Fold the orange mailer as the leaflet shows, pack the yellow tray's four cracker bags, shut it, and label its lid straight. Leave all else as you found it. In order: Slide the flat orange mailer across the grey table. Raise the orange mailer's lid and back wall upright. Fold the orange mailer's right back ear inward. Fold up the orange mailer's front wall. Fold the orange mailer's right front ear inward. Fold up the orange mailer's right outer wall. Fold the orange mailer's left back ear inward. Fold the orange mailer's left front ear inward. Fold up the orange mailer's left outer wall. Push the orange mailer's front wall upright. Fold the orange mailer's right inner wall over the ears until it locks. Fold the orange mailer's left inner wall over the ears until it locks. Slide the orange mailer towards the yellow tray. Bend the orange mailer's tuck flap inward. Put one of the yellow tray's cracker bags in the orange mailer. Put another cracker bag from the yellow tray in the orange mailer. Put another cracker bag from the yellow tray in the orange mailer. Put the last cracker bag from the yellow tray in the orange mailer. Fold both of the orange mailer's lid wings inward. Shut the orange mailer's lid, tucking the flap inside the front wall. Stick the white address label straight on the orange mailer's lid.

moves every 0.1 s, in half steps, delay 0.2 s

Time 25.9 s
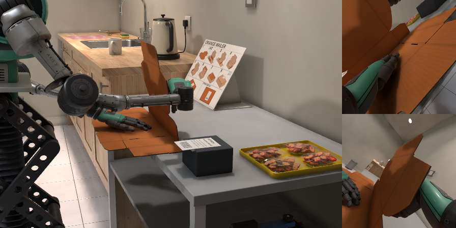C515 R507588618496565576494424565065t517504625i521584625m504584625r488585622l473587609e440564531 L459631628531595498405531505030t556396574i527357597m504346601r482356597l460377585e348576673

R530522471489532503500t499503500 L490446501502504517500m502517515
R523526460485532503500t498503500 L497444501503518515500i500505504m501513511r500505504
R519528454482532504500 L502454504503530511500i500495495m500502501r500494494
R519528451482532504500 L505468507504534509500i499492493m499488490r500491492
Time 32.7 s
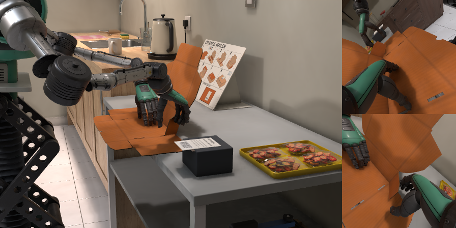C515 R500601596488598513578501563060t515509625i521584625m504584625r488585622l473587609e440549504 L476616652503600496469504595096t515513622i521396625m504396625r488393622l472396602e393550699

R483510571502520497500 Lt501499500
R490520582503510495500 Lt501501499
R504534583504506493500 Lt501503498m499493500
R514540572505506491500 Lt501504498m499492500
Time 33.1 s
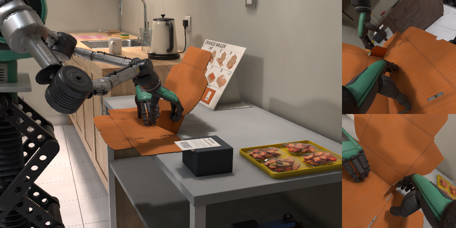C515 R495602609493598516588499548060t515509625i521584625m504584625r488585622l473587609e439556512 L476616652503600496469505595096t515512622i521396625m504395626r488393622l472396602e393550699

R513530542504504493500i500501500 Lt501503499
R508512514
Ri500502500 Lm499493500
R498498499
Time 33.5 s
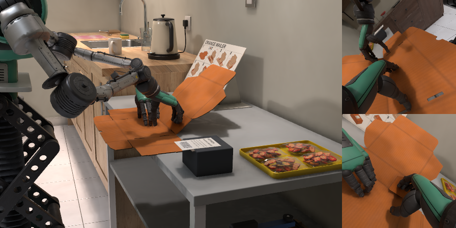C515 R497608622498598519589493544060t515509625i521583625m504584625r488585622l473587609e438563525 L476617652503600495469505595096t515514621i521396625m504394625r488393622l472396602e392550699

R469474489
R438454479500498500500e487492454 Lm499492500
R419464472503492490500e474492437
R411488470507486483500
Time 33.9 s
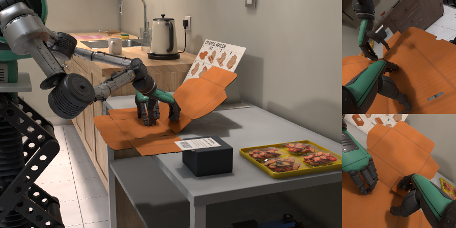C515 R492604620499598519589492544061t515509625i521585625m504584625r488585622l473587609e437563523 L476617652503600496469505595096t515514621i521396625m504394625r488393622l472396602e392550699

R405502469509482480500i500499500
R399506471511478476500
R395508470510478474500
R397510471510478474500
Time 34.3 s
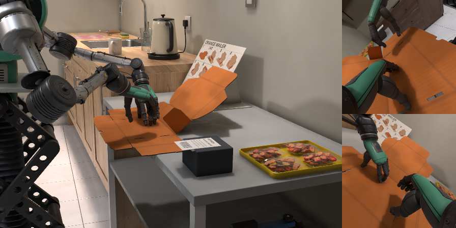C515 R473601614510596525582478553061t515509625i521585625m504584625r488585622l473587609e428562508 L476617652503600496469505595096t515514621i521396625m504394625r488393622l472396602e393550699

R405512473511478476500e436470443
R415516475511478476500e438470451
R435518481512478475500e440478464
R454524488512480475500
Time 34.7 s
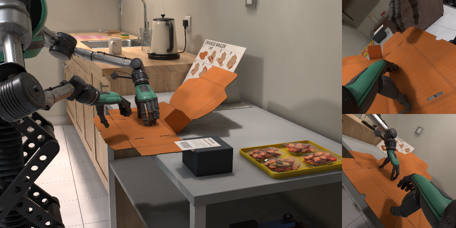C515 R452602608524590535567458562060t515509625i521584625m504584625r488585622l473587609e413557494 L476617652503600496469505595096t515514621i521396625m504393625r488393622l472396602e393550699

R476532493512486479500 L496528500
R492542493513494485500
R501548494514498487500e443520516
R514546499513498489500e498518515 Lm499494500
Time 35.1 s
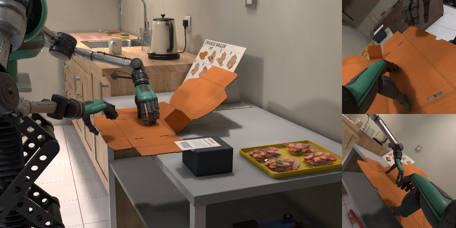C515 R443607606535581547550442564060t515509625i521584625m504584625r488585622l473587609e400555489 L476617652503600496469505595096t515514621i521396625m504393625r488393622l472396602e393550699

R539538508516498488500e546518519 Lt502502499
R548516513510502494500 Lm500495501
R533484514499506502500
R516464512492506507500 Lm499496501
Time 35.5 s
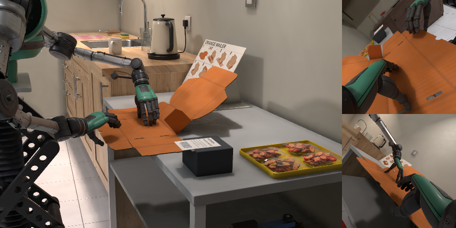C515 R448616607541573555544431558060t515509625i521584625m504584625r488585622l473587609e397559493 L476617652503600496469505595096t515514621i521396625m504392625r488393622l472396602e393550699

R512454511491506508500e467506506 Lm499497501
R519456515488508509500t500504500e519500499 Lt500502500m499498501
R523464516484508512500t501506500e565496495 Lm500499501
R525470517481508517500t501509500 Lm500500501
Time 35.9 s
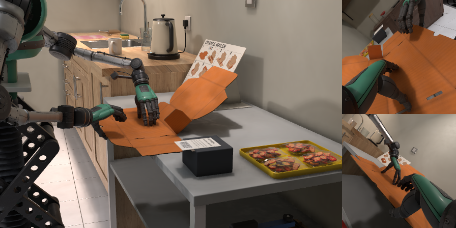C515 R451609609540578549550437559066t514504624i521584625m504584625r488585622l473587609e392561496 L476617652503600496469505595096t515514621i521396625m503390625r488393622l472396602e393550699

R529474519477508519500t501510500
R535474520476510521500t501511500 Lm500500501
R539478520476512521500t501511500 Lm500501501
R543484522476512521500t501511500
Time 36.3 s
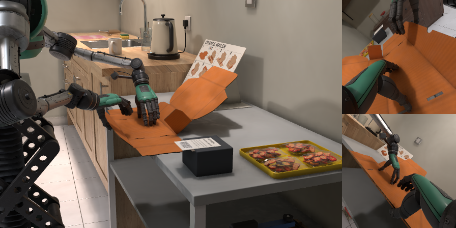C515 R456603612532588535561453563065t515505624i521584625m504584625r488585622l473587609e407561496 L476617652503600496469505595096t515516621i521396625m503391625r488393622l472396602e393550699

R549490523478514522500t501511500 Lm501501501
R555496524480516523500t501511500 Lm501502501
R561500526480514523500t501512500
R566510526477512524500
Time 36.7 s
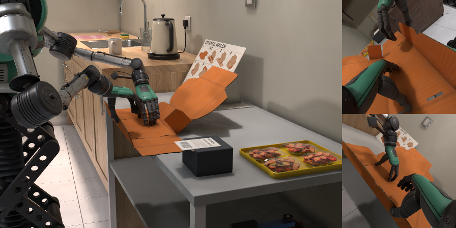C515 R464600616519597518573474563063t515507624i521584625m504584625r488585622l473587609e420564506 L476617652503600496469505595096t515516621i521396625m503391625r488393622l472396602e393550699

R569526525479510525500t501512500 Lt501500500m501503502
R555528520485506519500t502511500
R512502502498500499500e511494501 Lm501504502
R470480483511494485500
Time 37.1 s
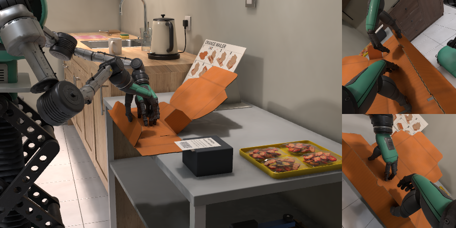C515 R476604620502600503580497560060t514510624i521584625m504584625r488585622l473587609e430567521 L476617652503600496469505595096t515516621i521396625m504392624r488393622l472396602e393550699

R452484468515486481500
R453496457514482483500t500504500 Lm501505503
R462504449512480486500t499501500
R476508441510480490500t498498500 Lm501506503
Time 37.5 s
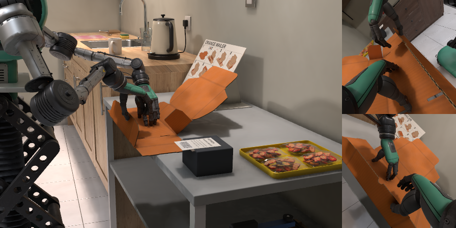C515 R469601617511599510575485565053t517517624i521584625m504584625r488585622l473587609e428566515 L476617652503600496469505595096t515516620i521396625m504392624r488393622l472396602e393550699

R495516428506480494500t498497500
R506522430501484498500t497496500
R508514458499492502500t498496500 Lm501507503
R505506487t499496500
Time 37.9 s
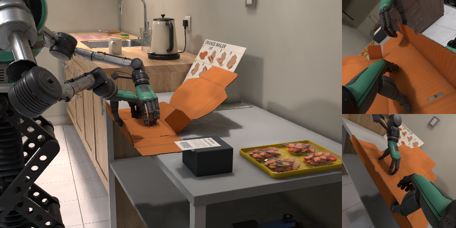C515 R465603603515597518563476574055t516515625i521584625m504584625r488585622l473587609e423554496 L476617652503600496469505595096t515516620i521396625m504392625r488393622l472396602e393550699

Rt500496500 Lt500499500
Lm501507502
hold
Lm501508502
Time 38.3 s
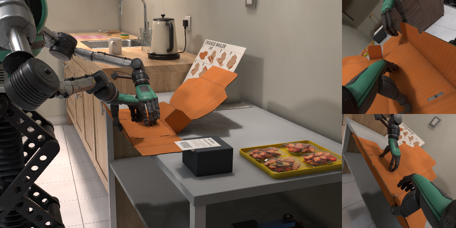C515 R465604600514597518562477575059t515510625i521584625m504584625r488585622l473587609e423549491 L476617652503600495469505595096t515516620i521396625m504392625r488393622l472396602e393550699

R503502502 Lt499500500
R505502503
Lm501508502
hold
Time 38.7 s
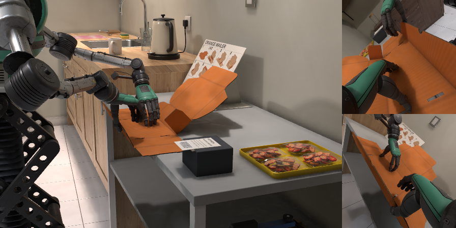C515 R465604600514597518562477575061t515509625i521584625m504584625r488585622l473587609e423549491 L476617652503600495469505595096t515516620i521396625m504392625r488393622l472396602e393550699

R502502501 Lm502509503
R502502501500498500500t500501500
R514498492496490502500 L493530505
R531494478493478505500 L493532505
R539492476492472507500 Lm501510503
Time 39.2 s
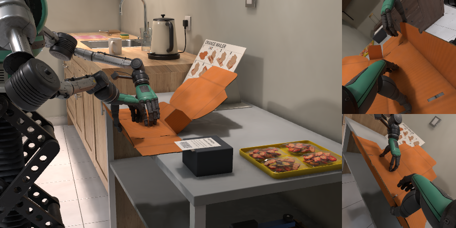C515 R465604600514597518561477576061t515509625i521584625m504584625r488585622l473587609e423549491 L476617652503600495469505595096t515516620i521396625m504393625r488393622l472396602e393550699

R539492483490470506500
R538494494490470506500 L491534504
R535496504490470506500 Lm501510503
R533500523490470506500 Lm501510503
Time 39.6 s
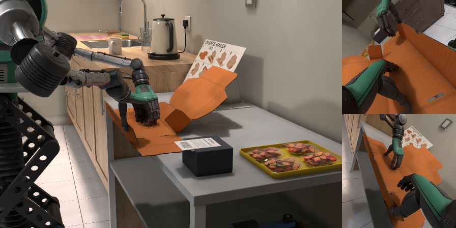C515 R471603595508599514547484587061t516509625i521584625m504584625r488585622l473587609e431539489 L476617652503600495469506595096t515517620i521396625m504393625r488393622l472396602e393551699

R530502545490470506500t498501500
R517504567485476505500e550530570
R501504583484486505500
R482508584482502504500t499503499 Lt499498501
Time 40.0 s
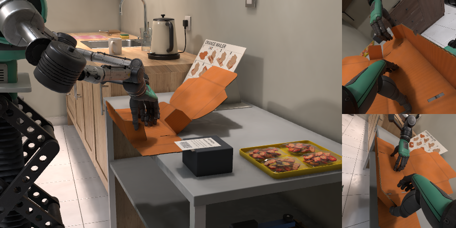C515 R477602599501600508526492596061t516508625i521584625m504584625r488585622l473587609e440540497 L476617651503600495469506595096t515517620i521396625m504393625r488393622l472396602e393551699

R464516576484516505500 Lm501510504
R448522555486526504500t501503500
R435526534489528503500
R449520517495520502500 Lm501511503
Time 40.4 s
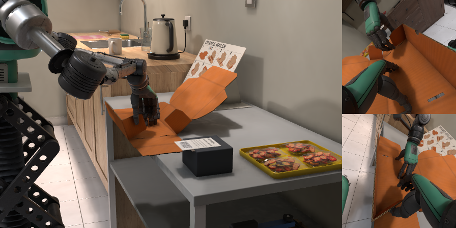C515 R474604616497600495526506596061t513509624i521584625m504584625r488585622l473587609e448548514 L476617652503600495469506595096t515517620i521396625m504393625r488393622l472396602e393550699

R478510506t503501500 L493534505
R499504502500502500500
Lt498498501
R525484505t502499500
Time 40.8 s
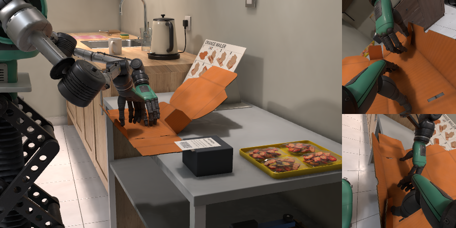C515 R463608620495599490539511591059t513511624i521584625m504584625r488585622l473587609e446554519 L476617652503600495469506595096t515517620i521396625m504393625r488393622l472396602e393551699

R555458508
R553432500
R525414484t500499500
R502422455501494498500
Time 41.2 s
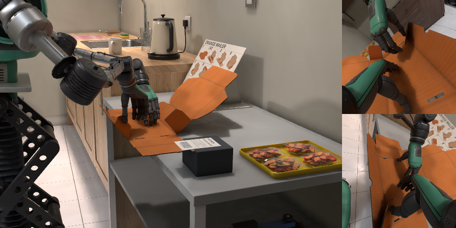C515 R468604621495599490539511591059t516511624i521584625m504584625r488585622l473587609e448552520 L476617652503600495469506595096t515517620i521396625m504393625r488393622l472396602e393551699

R495446428502486497500t499499500
R493472411500482496500
R494486402499480497500
R496492397501480498500
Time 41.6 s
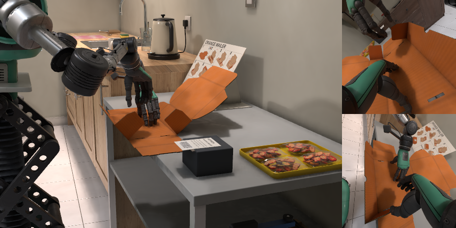C515 R470588612497600491535509593060t516510624i521584625m504584625r488585622l473587609e449544510 L476617652503600495469506595096t515517620i521396625m504393625r488393622l472396602e393551699

R496496397502482497500
R496498397502482497500
R496498397499482497500
R498502398499480497500 Lm500511502
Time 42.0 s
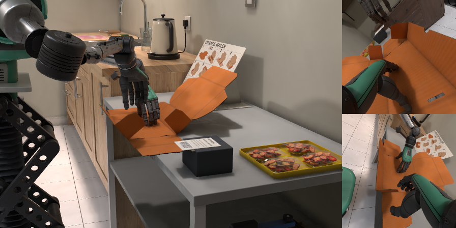C515 R469585590502600492521507597060t515510624i521584625m504584625r488585622l473587609e438530490 L476617651503600495469506595096t515518620i521396625m504393625r488393622l472396602e393551699

R500508399502480497500
R502528407502480497500
R503554417500482496500 Lt498498501
R503576430499484497500 Lm501511503
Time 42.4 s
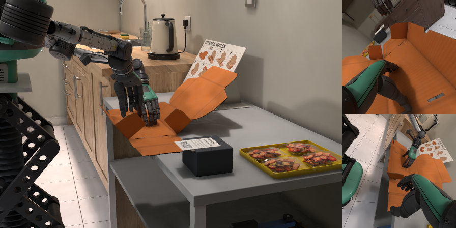C515 R467585567507600494507505600060t515510624i521584625m504584625r488585622l473587609e425509478 L476617651503600495469506595096t515518620i521396625m504393625r488393622l472396602e393551699

R501586441501486498500
R502592453501488498500
R502594460499488497500
R502596464499488497500
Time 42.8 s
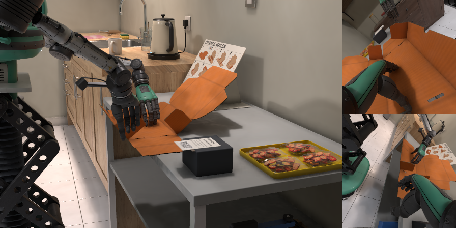C515 R467600551510599497496504600060t515510624i521584625m504584625r488585622l473587609e422504476 L476617651503600495469506595096t514518620i521396625m504393625r488393622l472396602e393551699

R502596469499488497500 Lm501511504
R502570480499492497500
R502530492
hold
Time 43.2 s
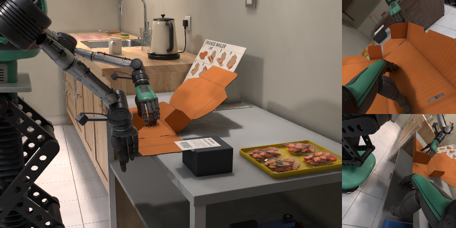C515 R467620543512599498487504599060t515510624i521584625m504584625r488585622l473587609e425514478 L476617651503600495469506595096t514518620i521396625m504393625r488393622l472396602e393550699

hold
hold
hold
Lm501512503
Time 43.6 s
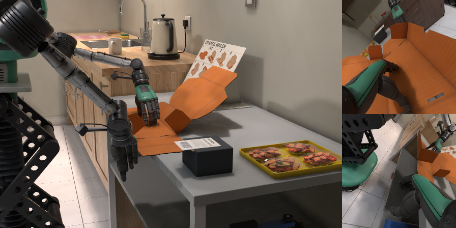C515 R467624542513599498486504599060t515510624i521584625m504584625r488585622l473587609e425516478 L476617652503600495469506595096t514518620i521396625m504393625r488393622l472396602e393551699

R505498503
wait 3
Rt508504501i500506500m500502500
Rt536523497i501524496m499515501r499507500l499501499
Rt553547483i503539487m499537498r498525498l497508497
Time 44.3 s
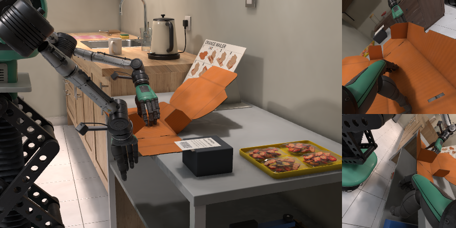C515 R467624542513599498486504599060t515510624i521584625m504584625r488585622l473587609e425516478 L476617651503600495469506595096t514518620i521396625m504394625r488393622l472396602e393551699

Rt545567465i505547476m500557484r496545487l492523488
Rt509572454i504531481m501546481r496547479l490530481 Lm501511502
Rt486552464m501530480r497532480l491526480
Rt482527482i501507493r499514489
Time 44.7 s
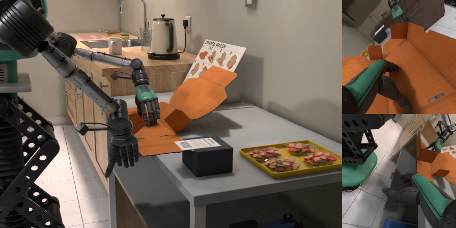C515 R467624542513599498486504599056t570552610i524624614m504622623r486611619l469596606e425516478 L476617651503600495469506595096t514518620i521396625m504394625r488393622l472396602e393551699

Rt492507495i501506494m500506494r499506494
R503502502t496502500m500503497l499502498
R503526502505492498500t498501500 L492534507
R506560501510480494500r500501499 L492536507
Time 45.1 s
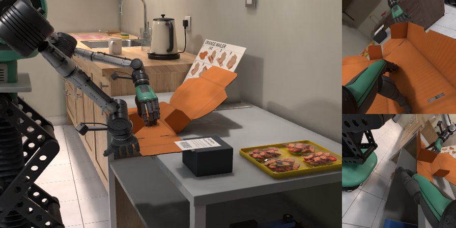C515 R467624542513599498486504599029t558603574i527642599m504652603r483643600l460622586e425516478 L476617651503600495469506595096t514518620i521396625m504394625r488393622l472396602e393551699

R518566505510476494500 L492538507m501512504
R534546510510478494500e518554524
R548516513506486497500e522534522
R559492517 L492538507
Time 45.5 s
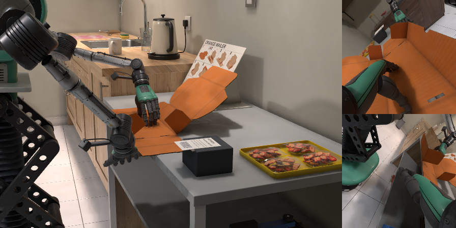C515 R469633542516599505475499597030t556604574i527644597m504654602r482645597l460623585e427525481 L476617651503600495469506595096t514518620i521396625m504394625r488393622l472396602e393551699

R546462512l501498502
R525430505
R512414507499504502500l500501499
R514414520498508503500
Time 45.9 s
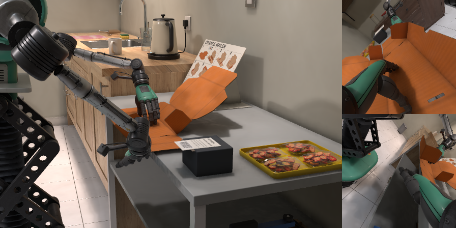C515 R479632545517598509469496595030t556604574i527644597m504654602r482645597l460622586e431529484 L477617651504600495469506595096t515518620i521396625m504394625r488393622l472396602e393551699

R516420537496510507500
R514426552490514513500l500501499 Lm501511503
R507440564487516518500l500501498
R499458578484516521500
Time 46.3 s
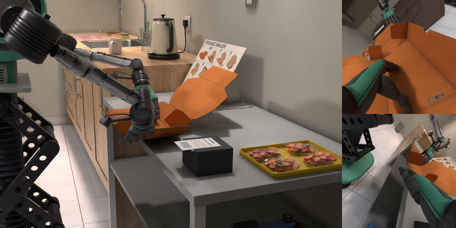C515 R481613549516598507473498596030t556604574i527644597m504654602r483645598l460623585e429520481 L476617651504600495469506595096t514518620i521396625m504394625r488393622l472396602e393551699

R492476587481516517500
R487486592480516511500l499501499
R485494595480508507500m499502497l499501499e549536548
R485500595478500502500
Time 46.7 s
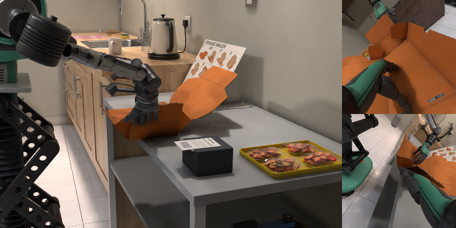C515 R480603564504600494484507598029t556604574i527644597m505652604r482645597l461622586e435524485 L476617651504600495469506595096t514518619i521396625m504394625r488393622l472396602e393551699

R491502568485496498500m499503496l500501498
R498504531494498499500
R507502483502504501500m498506494
R515498442510508503500m498507493l500501499
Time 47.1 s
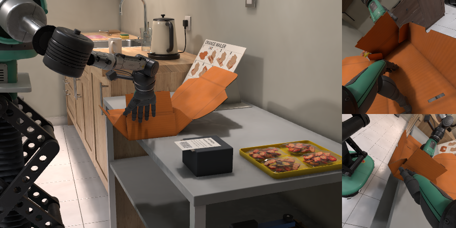C515 R477602581502598480486520597028t556604574i527644597m505650605r482645597l460623585e444531496 L477617651504600495469506595096t515518619i521396625m504394625r488393622l472396602e393551699

R521494418510510503500m499504495
R524490413506510501500l500502498
R526484418504510500500l500501498
R526476423502510501500m501499502
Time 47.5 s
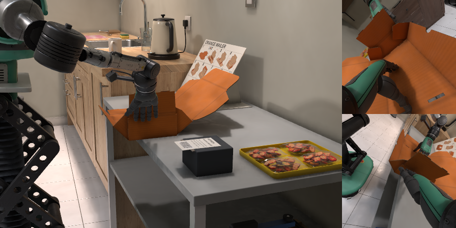C515 R479601571500599484491516598031t556604574i527644597m503655600r482645597l460623586e439526489 L476617651504600495469506595096t514518619i521396625m504394625r488393622l472396602e393551699

R524458433499512502500m501498503 Lm500510504
R520442449497514501500l499501499 Lt498494503i500501501m500509503r500501500l500501500
R513428468497512501500 L493508505t500486504i500507501m500509501r500507500l500505503
R509420484499510502500l499502498 L494466503t500481504i500512501m500513500r500512500l500508504
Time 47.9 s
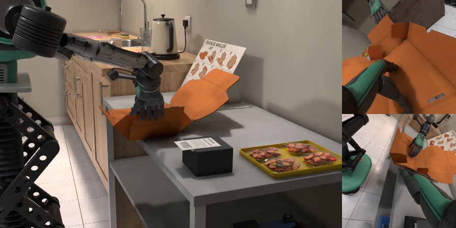C515 R483595554499599486499514599031t556604574i527644597m504655600r482645597l461622587e431517482 L476617651504600495469506595096t514518619i521396625m504394625r488393622l472396602e393551699

R521430519502502501500l500502498 L494428510504494505500t502483503i500513500r500511500e491466532
R535452559503492502500 L489406524500482500500t501489501i500510499m500508499r500511500l501507503e473458544
R540468583506488501500 L478416543496476500500t501494501i500503500m500510500r500511500l501506503e453462547
R539474593506486501500 L473430560494474499500t500498499i500505500m500505500r500504500l500509502
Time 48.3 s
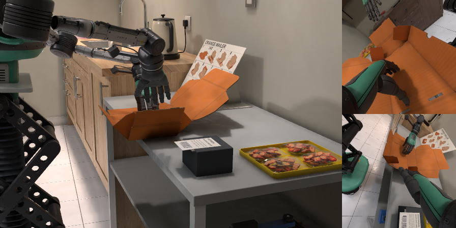C515 R487579551499599486505514599030t556604574i527644597m504654602r482645597l460623585e428511479 L475609653501600497467503594081t514502623i521408626m504405626r488404622l472403606e391547702

R528482596504484500500l500499500 L470452577492474498500t500499498m500505500r500504500
R514490600507482499500e559534561 L471472587491472500500t500502500i500501500m500501500l500503500
R500498601507484499500l500499501e550526558 L478490596490474501500t500487500i500506500m500506500
R488506601507486499500 L485502600492476502500t500498500i500501500m500502500
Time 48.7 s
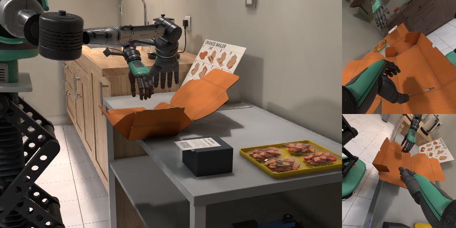C515 R495573570498600490494510599030t556604574i527644597m504654602r482645597l460624584e443522491 L470594665503600494450507586067t515495625i521415625m504413625r488413622l473415610e379539712

R480514599504488500500 L496508601491478504500t500499499
R479518598504490500500 L503512600491478504500t500502499i500498500
R477522597507488499500 L519520591493476505500
R475530596507488499500 L535528580493474505500t500499500
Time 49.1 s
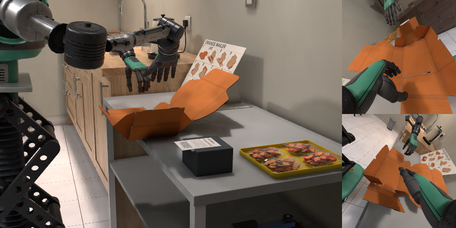C515 R493574592499600494483505598030t556604574i527644597m504654602r482645597l460623585e453528504 L467593686504599487434512575059t515491625i521417625m504416625r488415622l474417611e369536716

R477544588504488500500e519526564 L554538563493478505500
R481556579504490500500 L566552549495484504500
R484568560504492500500 L567558536498486503500
R486576540 L562558528498486503500
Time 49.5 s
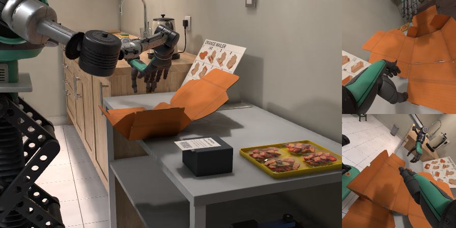C515 R488580614499600498474502597030t556604574i527644597m504654602r482645597l460623585e458535519 L474599704503598481422514561060t515491624i521416625m504416625r488415622l474417611e376539713

R489584528503496499500 L556550507498488503500
R493592521 L546536464499492502500
R494582515 L533522443502496501500
R494546506 L515510462e496504500
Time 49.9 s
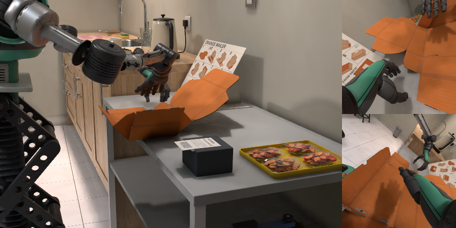C515 R485597624498600500470500595030t556604574i527644597m504654602r482645597l460623585e458542528 L488611709501597478416513552060t515491624i521416625m504416625r488415622l474417611e396543702

Le494498506
L500498500
R500498500500498500500
hold
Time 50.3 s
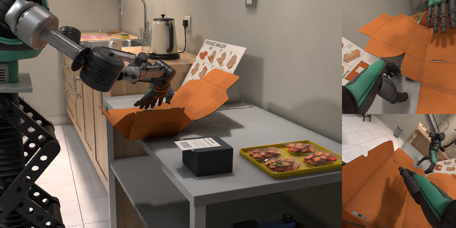C515 R484608626498600500469499595030t556604574i527644597m504654602r482645597l460623585e456547532 L492614702501598479415512551060t515491624i521416625m504416625r488415622l474417611e397544701

hold
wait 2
R498498499
R497498498e502494497
Re502494497
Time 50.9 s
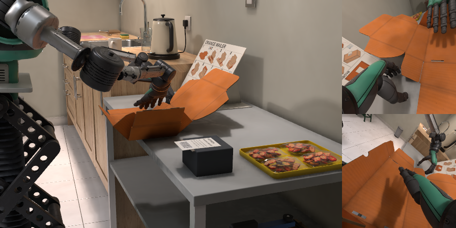C515 R484608626498600500469499595030t556604574i527644597m504654602r482645597l460623585e456547532 L492614702501598479415512551060t515491624i521416625m504416625r488415622l474417611e398544701

hold
hold
hold
Rt503498501i499498502m500499501
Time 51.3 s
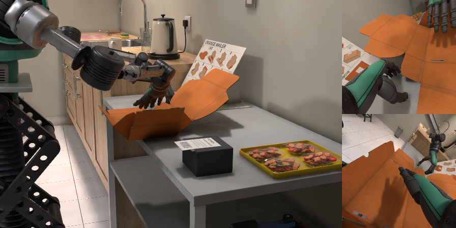C515 R484608626499600500469499595030t556604574i527644597m504654602r482645597l460623585e457546531 L492614701501598478415512551060t515491624i521416625m504416625r488415622l474417611e398544701

Rt518481511i498490510m500493506r500498502
Rt521452530i496477520m500481515r502489510l502497504
Rt500425543i495469522m500469518r503483515l505493508
Rt457410539i496478514m500468515r504468520l509487513
Rt445429522i498484508m500472509r503474514l509485513
